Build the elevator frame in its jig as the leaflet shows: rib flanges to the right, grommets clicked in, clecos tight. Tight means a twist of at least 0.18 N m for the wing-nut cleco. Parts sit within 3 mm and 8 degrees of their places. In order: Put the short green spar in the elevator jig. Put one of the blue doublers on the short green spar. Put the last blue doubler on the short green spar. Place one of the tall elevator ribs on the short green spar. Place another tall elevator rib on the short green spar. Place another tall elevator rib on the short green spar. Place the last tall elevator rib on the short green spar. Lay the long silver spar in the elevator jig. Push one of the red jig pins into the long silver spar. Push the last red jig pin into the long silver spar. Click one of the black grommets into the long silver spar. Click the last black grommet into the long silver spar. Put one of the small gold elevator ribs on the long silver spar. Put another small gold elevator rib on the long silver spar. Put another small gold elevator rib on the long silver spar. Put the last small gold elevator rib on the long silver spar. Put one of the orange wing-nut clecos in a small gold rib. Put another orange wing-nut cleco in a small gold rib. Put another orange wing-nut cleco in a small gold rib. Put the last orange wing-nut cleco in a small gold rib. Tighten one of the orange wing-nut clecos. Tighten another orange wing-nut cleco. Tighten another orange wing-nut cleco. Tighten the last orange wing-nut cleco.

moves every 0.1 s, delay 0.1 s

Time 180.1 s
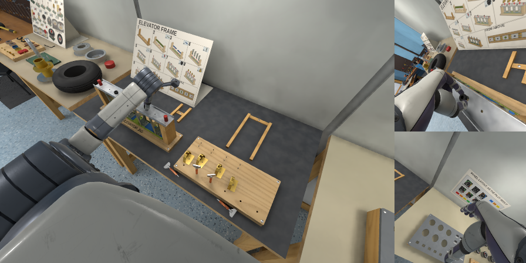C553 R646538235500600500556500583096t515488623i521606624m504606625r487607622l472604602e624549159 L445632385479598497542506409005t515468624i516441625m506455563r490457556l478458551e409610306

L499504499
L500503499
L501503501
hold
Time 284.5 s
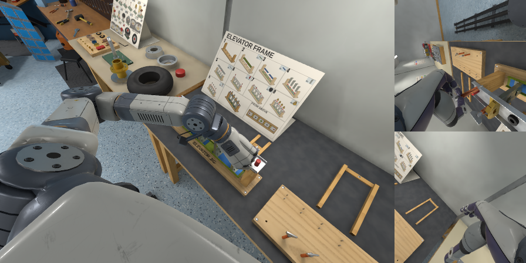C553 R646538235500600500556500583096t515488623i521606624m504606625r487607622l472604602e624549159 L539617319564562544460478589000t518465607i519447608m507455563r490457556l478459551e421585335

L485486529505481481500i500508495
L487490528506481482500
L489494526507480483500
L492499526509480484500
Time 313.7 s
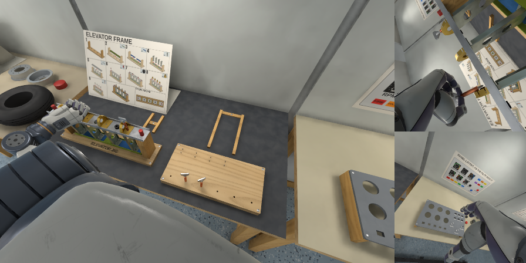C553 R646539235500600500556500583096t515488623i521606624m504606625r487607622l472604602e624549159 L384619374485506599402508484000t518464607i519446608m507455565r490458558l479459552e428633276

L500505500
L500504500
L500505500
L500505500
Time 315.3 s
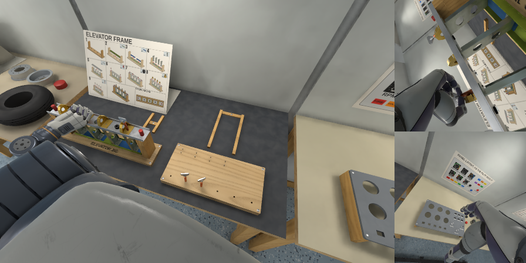C553 R646539235500600500556500583096t515488623i521606624m504606625r487607622l472604602e624549159 L384626374485506599402508484000t518464607i519446608m507455565r490458558l479459552e430633277

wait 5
Lt501497499l500500501
Lt500499499i500502499
Lt500501500i500499500l500500499
Lt500503500i500497500l500500499
Lt500504501i500495500
Lt500509500i499488500m500501503r500500502l501501502
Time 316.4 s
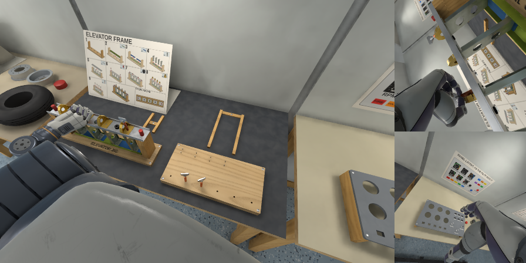C553 R646539235500600500556500583096t515488623i521606624m504606625r487607622l472604602e624549159 L384626374485506599402508484001t518466607i519445608m507455565r490458558l478459552e430633277

Li499490500m500501505r500502503l501501504
Lt500503499i499494500m499501507r501503504l500501503
Li499499500m499500506r500502504
Lr500500502l500500502
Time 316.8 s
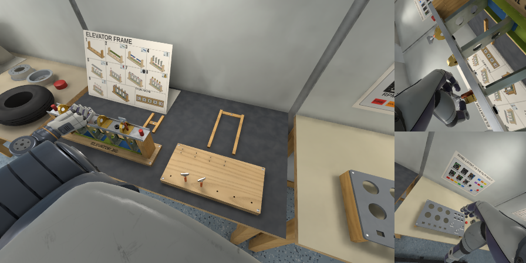C553 R646539235500600500556500583096t515488623i521606624m504606625r487607622l472604602e624549159 L384626374485506599402508484013t518473606i518434608m506456571r490461561l478460555e430633277

Lt500499500m500500502r500500502
Lr500500502
Lr500500502l500500502
hold
L501500494r500499501
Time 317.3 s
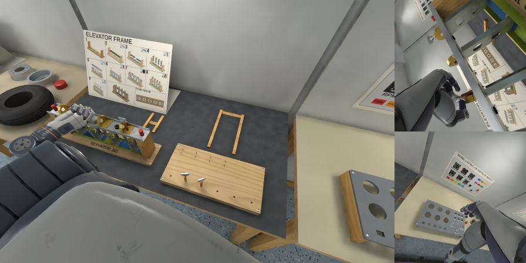C553 R646539235500600500556500583096t515488623i521606624m504606625r487607622l472604602e624549159 L384626374485506599402508484011t518472606i517434608m506456574r490461565l478460558e430633277

L502499486r500499501l501500501
L502492484
L502483487
L502479492l500500501
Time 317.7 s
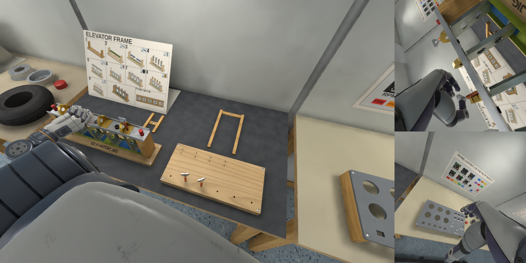C553 R646539235500600500556500583096t515488623i521606624m504606625r487607622l472604602e624549159 L385622368485506599402508484011t518472606i517434608m506456574r490460566l479460559e431634273

L501481497
L500487500
hold
L500499500
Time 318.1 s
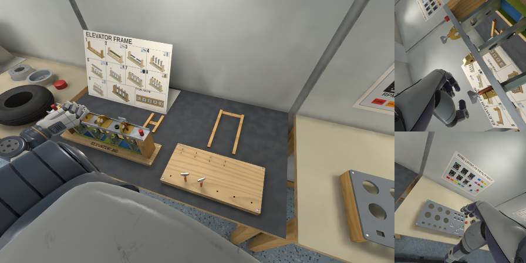C553 R646539235500600500556500583096t515488623i521606624m504606625r487607622l472604602e624549159 L385617367485506599402508484011t518472606i517434608m506456574r490460566l479461560e430634272

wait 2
Lt500501502i500498503m500500502
Lt500509511i499488513m499498516
Lt500523517i501474517m499486536
Lt499534515i503466512m499455547
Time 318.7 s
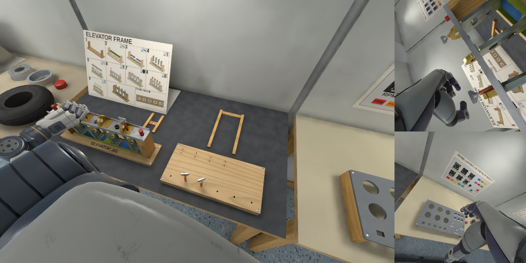C553 R646539235500600500556500583096t515488623i521606624m504606625r487607622l472604602e624549159 L385617367485506599402508484020t518477613i517426617m506457583r490460566l479461560e430634272

Lt498531506i506475503m500441534
Lt498519500i505488499m501457515
Li504496499m501475501
hold
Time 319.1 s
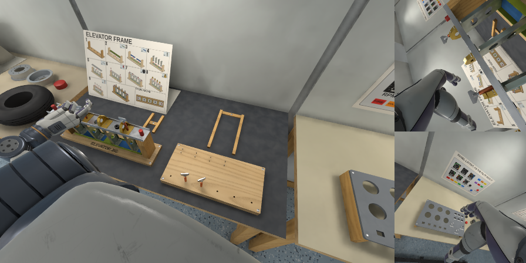C553 R646539235500600500556500583096t515488623i521606624m504606625r487607622l472604602e624549159 L385617368485506599402508484096t516511623i522398626m505401626r490460566l479461560e430634272

hold
L505494495497503500500
L512486488493508500500t499496501i500502501m500503500
L521479481489513502500t499484501i500512501m500512500
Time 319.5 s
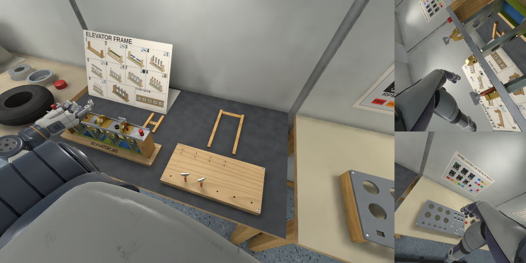C553 R646539235500600500556500583096t515488623i521606624m504606625r487607622l472604602e624549159 L387615366488509599401508487096t516512623i524394624m506394625r490460566l479461560e430634272

L529475476485518503500m500512500
L537476474482520506500t500488500i500512500m500512500
L542478474481522509500t500489500i500511500m500512500e461480482
L545483476482523511500t500486500i500512500m500512500e456473479
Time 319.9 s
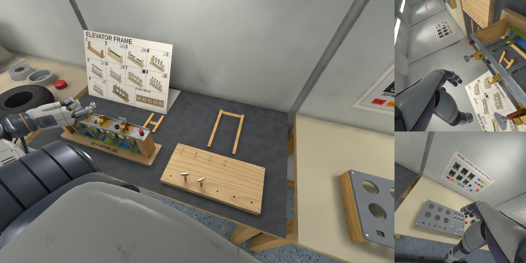C553 R646539235500600500556500583096t515488623i521606624m504606625r487607622l472604602e624549159 L401606356511531594401501511072t515496624i524408625m506408625r490460566l479461560e419630266

L548487477482523513500t500486500i500511500m501512500e453466481
L549491478483523514500t500488500i500511500m501512500e452460486
L551494479484523515500t500491500i500512500m500512500e456460499
L552497480484523516500t500491500i500512500m500512500e461460513
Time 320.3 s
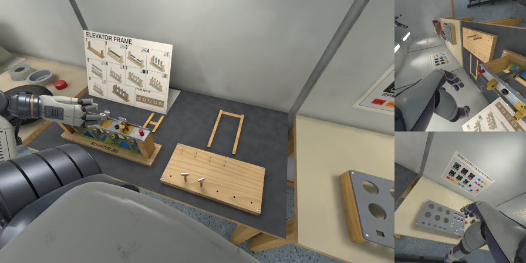C553 R646539235500600500556500583096t515488623i521606624m504606625r487607622l472604602e624549159 L422602346530558576411489544041t515480624i524423626m507423625r490460566l479460560e400616258

L552499482485523517500t501496499i500504499m500503499e462454524
L553501483486523518500t500501500i500502500m500501500e467452538
L555502482486523518500t500494498i500505499m500504499e476454554
L554503482486522518500t502477493i499513497m499513496r500500497l500500498e485452566
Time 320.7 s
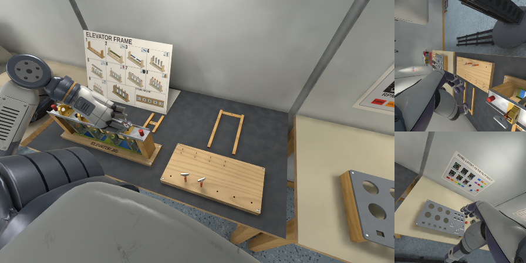C553 R646539235500600500556500583096t515488623i521606624m504606625r487607622l472604602e624549159 L444603337533580550435481573030t515475624i524431625m506430625r490460566l479460560e384597267

L555504483486522518500t500498500i500502500m500503500r500501500l500501500e494442577
L550507484487520516500t501491498i499505499m500505499r500500499l500500499e505436577
L543510485488517514500t499511504i500495502m500495503r500500502l501500501
L539513486490516512500
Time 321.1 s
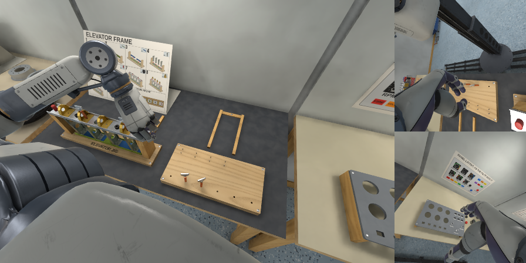C553 R646539235500600500556500583096t515488623i521606624m504606625r487607622l472604602e623549158 L466606328521595524464485592011t516464622i523438624m506438624r490460565l478461559e381574298

L537518487491514511500i501496501r500500501
L535523487491513511500m500499500
L534531488492512510500
L531541488493511508500t500501500e581460548
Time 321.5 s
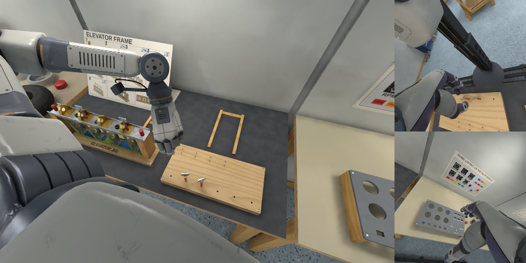C553 R646539235500600500556500583096t515488623i521606624m504606625r487607622l472604602e624549159 L480615322506600507486493599022t515471625i524435625m506434625r490460566l479461560e399542326

L524548489494508505500e579475537
L515549492497505502500e563494526
L507544495e540510517
L503535496500501499500e528510511
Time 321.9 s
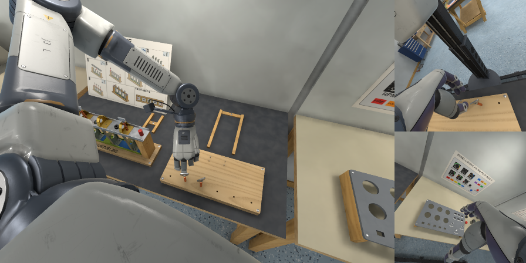C553 R646539235500600500556500583096t515488623i521606624m504606625r487607622l472604602e623549159 L488634317498600500497500600023t515472624i524434625m506434625r490460566l479461560e430531342

L500522498e521503506
L500509500e511499502
L501502501
hold
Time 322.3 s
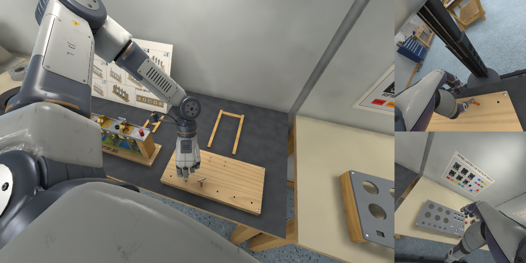C553 R646539235500600500556500583096t515488623i521606624m504606625r487607622l472604602e623549158 L489643316499600500497500600023t515472624i524434625m506434625r490460566l479461560e439534346

hold
L500508500e516496502
L501517500500501499500e534491503
L501519501e543490502
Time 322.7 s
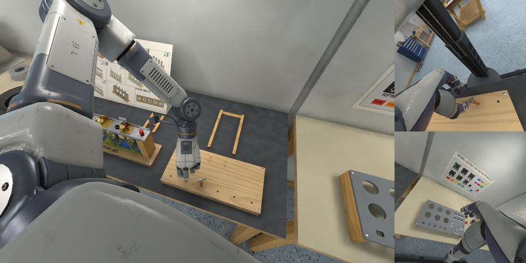C553 R646539235500600500556500583096t515488623i521606624m504606625r487607622l472604602e624549159 L489645316500600500497500600023t515472624i524434625m506434625r490460566l479461560e442533346

L501515501e537491500
L500508501501500500500e522495499
Le508498499
hold
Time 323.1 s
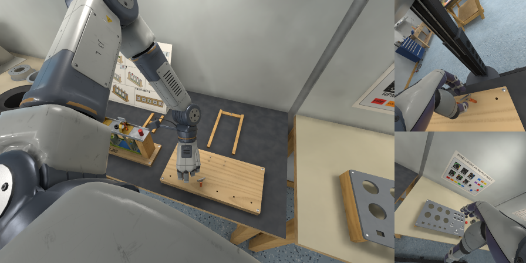C553 R646539235500600500556500583096t515488623i521606624m504606625r487607622l472604602e623549159 L489650317500600501498499600023t515472624i524434625m506434625r490460566l479461560e456529346

hold
L492495502e486498499
L485489504e471495498
L482486504e466494496
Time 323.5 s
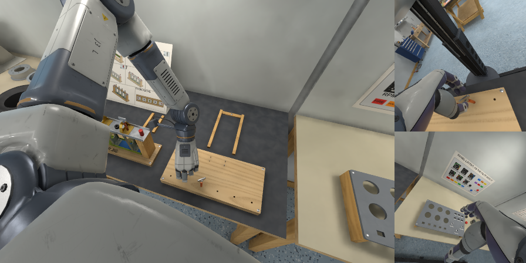C553 R646538235500600500556500583096t515488623i521606624m504606625r487607622l472604602e623549159 L487648317500600501498499600023t515472624i524434625m506434625r490460566l479461560e455529346

L482488504e470496495
L489494502
L497498501
L501500501500500500500
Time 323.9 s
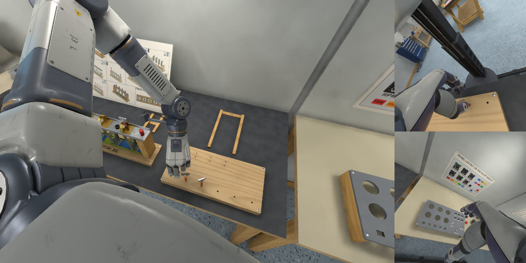C553 R646538235500600500556500583096t515488623i521606624m504606625r487607622l472604602e624549159 L482644319501600501498499600023t515472624i524434625m506434625r490460566l479461560e443527345

hold
hold
B500499500
B502491500
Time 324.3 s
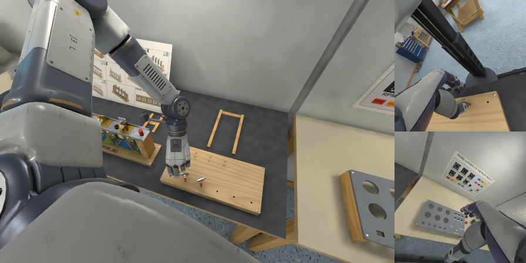C553 R646539235500600500556500583096t515488623i521606624m504606625r487607622l472604602e623549159 L481644319501600501498499600023t515472624i524434625m506434625r490460566l479461560e442527344

B506477499
B510464499
B511460498
B509468499
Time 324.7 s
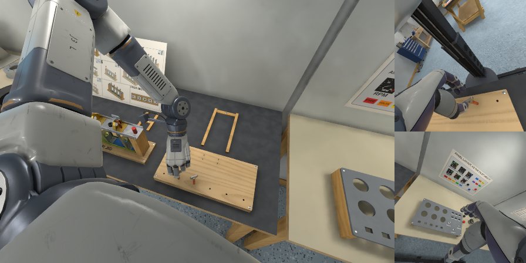C553 R646538235501600500556500583096t515488623i521606624m504606625r487607622l472604602e623549159 L482645319501600500498500600023t515472624i524434625m506434625r490460566l479461560e442527345

B505484499
hold
hold
L493501502
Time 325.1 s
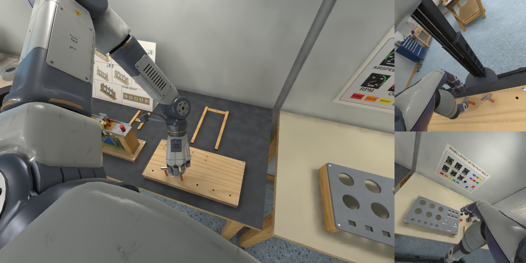C553 R646539235499600500555500583096t515488623i521606624m504606625r487607622l472604602e622549159 L481644319500600501498499600023t515472624i524434625m506434625r490460566l479461560e442527345

hold
hold
hold
hold
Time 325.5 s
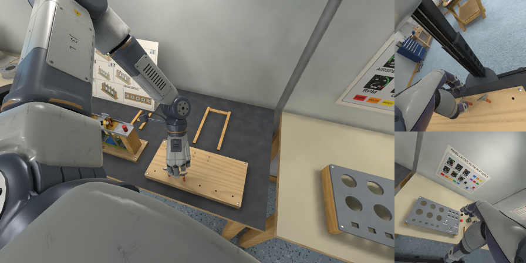C553 R646539235500600500556500583096t515488623i521606624m504606625r487607622l472604602e623549159 L481644319500600501498499600023t515472624i524434625m506434625r490460566l479461560e442527345

hold
hold
hold
L492497503e485501497
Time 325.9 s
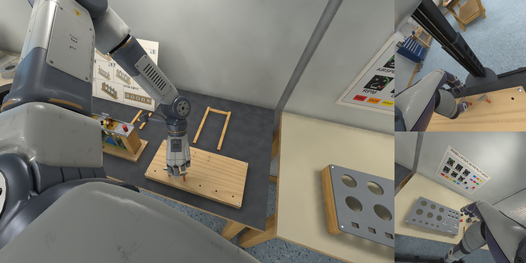C553 R646538235500600500556500583096t515488623i521606624m504606625r487607622l472604602e625549158 L482644318501600501498499600023t515472624i524434625m506434625r490460566l479461560e444527344

L483494506e471502494
L477495507499499500500
L478497507
L486499505
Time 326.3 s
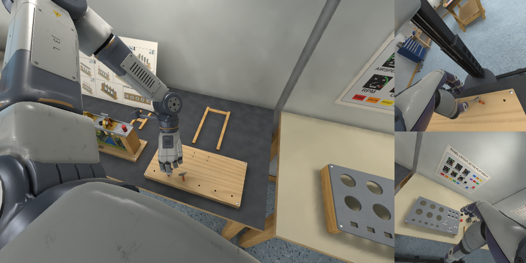C553 R646539235500600500556500583096t515488623i521606624m504606625r487607622l472604602e623549159 L474643321501600500497500600023t515472624i524434625m506434625r490460566l479461560e433527342

L496500502500500501500
hold
hold
hold
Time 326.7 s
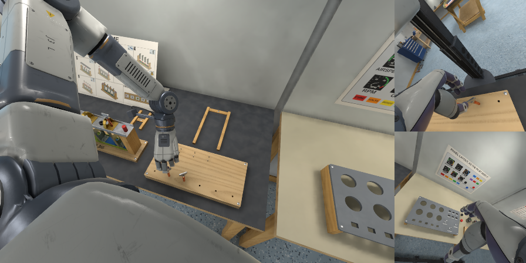C553 R646539235500600500556500583096t515488623i521606624m504606625r487607622l472604602e623549159 L472642322500600500497500600023t515472624i524434625m506434625r490460566l479461560e430527341

L499500500
hold
L499500501
hold
